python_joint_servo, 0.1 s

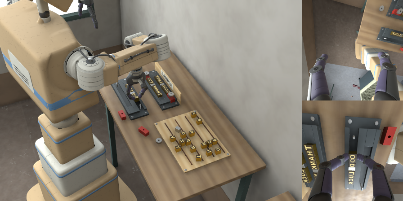R joints 88 3 -114 91 -66 -3 11, 344 -90 39, -1 0 -100, -97 24 1, 16, tips 0 -17 145, 0 16 146. L joints 136 41 -123 118 -73 28 -109, 347 300 275, 0 0 -100, 0 -100 0, 126, tips 0 75 146, 0 -74 147. Torso joints 549. Base. Camera -433 -1168 1239, 46 57 -68, 78 -63 0
right.servo_j([1.530, 0.057, -1.987, 1.585, -1.151, -0.056, 0.195])
right.gripper.move(0.016)
right.move_thumb(0.000, -0.017, 0.145)
right.move_index(0.000, 0.016, 0.146)
left.servo_j([2.366, 0.708, -2.149, 2.054, -1.281, 0.492, -1.894])
left.gripper.move(0.126)
left.move_thumb(0.000, 0.075, 0.146)
left.move_index(0.000, -0.074, 0.147)
torso.move(0.549)
base.move(0.000, 0.000, 0.000)

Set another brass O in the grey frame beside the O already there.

right.servo_j([1.522, 0.052, -1.993, 1.574, -1.146, -0.059, 0.185])
right.gripper.move(0.001)
right.move_thumb(0.000, -0.003, 0.140)
right.move_index(0.000, -0.002, 0.138)
